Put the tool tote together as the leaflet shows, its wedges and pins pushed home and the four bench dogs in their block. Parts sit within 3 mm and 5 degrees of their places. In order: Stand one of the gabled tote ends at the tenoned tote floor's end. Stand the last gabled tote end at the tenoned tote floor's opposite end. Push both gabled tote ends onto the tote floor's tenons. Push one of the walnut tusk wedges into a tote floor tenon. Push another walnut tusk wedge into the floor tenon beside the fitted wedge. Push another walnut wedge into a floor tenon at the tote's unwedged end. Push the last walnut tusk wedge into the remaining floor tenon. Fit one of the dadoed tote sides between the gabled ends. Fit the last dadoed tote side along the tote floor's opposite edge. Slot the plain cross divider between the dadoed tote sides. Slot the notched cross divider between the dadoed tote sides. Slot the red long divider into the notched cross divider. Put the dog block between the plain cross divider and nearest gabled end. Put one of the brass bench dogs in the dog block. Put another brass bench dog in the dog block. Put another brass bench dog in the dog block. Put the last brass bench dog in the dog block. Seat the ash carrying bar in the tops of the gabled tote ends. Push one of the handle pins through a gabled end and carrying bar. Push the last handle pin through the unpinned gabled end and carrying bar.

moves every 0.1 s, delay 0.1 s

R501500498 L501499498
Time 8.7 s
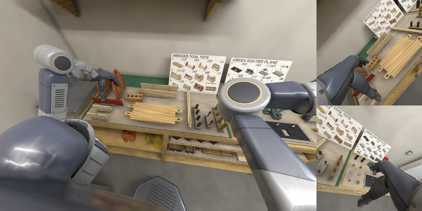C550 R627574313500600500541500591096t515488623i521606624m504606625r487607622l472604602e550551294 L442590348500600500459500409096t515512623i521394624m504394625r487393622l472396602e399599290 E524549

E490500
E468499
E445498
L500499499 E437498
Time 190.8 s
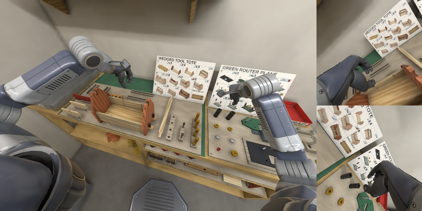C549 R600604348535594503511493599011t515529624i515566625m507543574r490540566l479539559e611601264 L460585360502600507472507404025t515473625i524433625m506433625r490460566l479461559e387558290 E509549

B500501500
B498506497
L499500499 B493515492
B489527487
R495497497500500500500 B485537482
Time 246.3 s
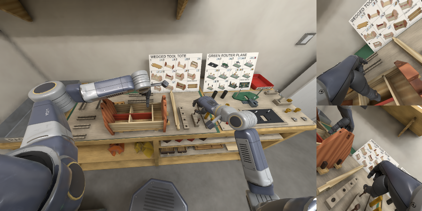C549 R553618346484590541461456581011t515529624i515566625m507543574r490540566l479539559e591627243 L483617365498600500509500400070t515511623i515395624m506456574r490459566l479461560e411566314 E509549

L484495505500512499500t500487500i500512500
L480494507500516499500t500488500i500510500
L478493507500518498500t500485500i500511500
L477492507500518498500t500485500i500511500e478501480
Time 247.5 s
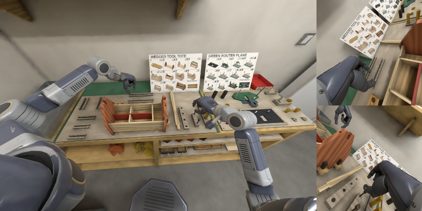C549 R553618346484590541461456581011t515529624i515566625m507543574r490540566l479539559e591627243 L458609375503600499442501419012t515472624i515434625m506456574r490459566l479461560e391571295 E509549

L475504504500519499500t500501501i500502500m500501500r500501500e502507501
L473509501500519499500t500500501i499500500m500500501l500501500
L471513499500518499500t500497499i500504499m500500499r500501500l501500500
L470517498500518499500t500499500i500501500m500500501r501500500l500500501
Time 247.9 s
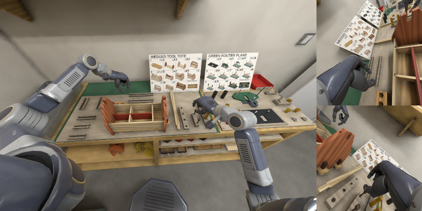C549 R553618346484590541461456581011t515529624i515566625m507543574r490540566l479539559e591627243 L446610377505600498421502438009t515471624i516438625m506457574r490460566l479461559e392575295 E509549

L470519498500518499500t500499500i500498500r500499500
L471519498500518499500m500500501
L471519498500518500500
L471520498500518500500
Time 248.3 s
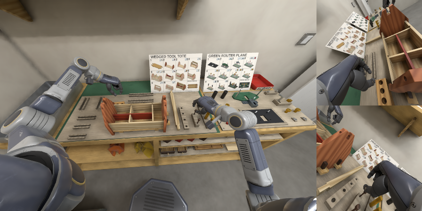C549 R553618346484590541461456581011t515529624i515566625m507543574r490540566l479539559e591627243 L433619376506600496408504461007t515470624i516438625m506457575r490460566l478461560e394579296 E509549

L477525498500514499500e513498515
L484531498500510500500
L491530499
L498525499500502500500
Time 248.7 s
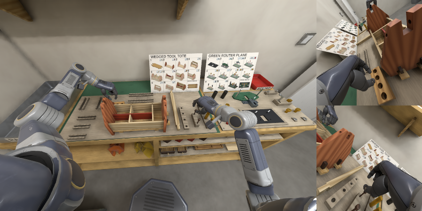C549 R553618346484590541461456581011t515529624i515566625m507543574r490540566l479539559e591627243 L423630376507600494402506482008t515470624i516437625m506456575r490459566l478461560e399580302 E509549

L501515499
L501505498500500501500
hold
hold
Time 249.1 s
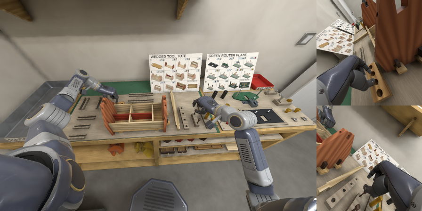C549 R553618346484590541461456581011t515529624i515566625m507543574r490540566l479539559e591627243 L422638376506600494402505484008t515470624i516437625m506456575r490459566l478461560e402582303 E509549

L500507499
L500514499
L501515499
L501512499
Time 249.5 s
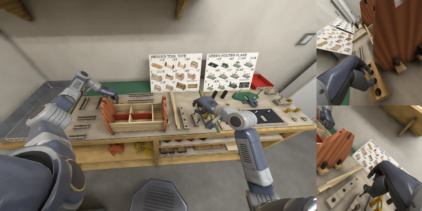C549 R553618346484590541461456581011t515529624i515566625m507543574r490540566l479539559e591627243 L422641376506600494401505484008t515470624i516437625m506456575r490459566l478461560e403584303 E509549

L501507499
hold
hold
Lt499497501i500502501
